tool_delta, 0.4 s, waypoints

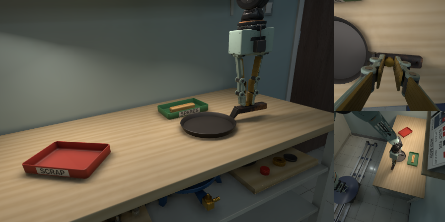R 281 231 702, 0 100 0, 98 0 21, 22. Camera 1115, -3 34 94, 100 8 0

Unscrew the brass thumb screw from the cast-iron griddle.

R500500501500500450490
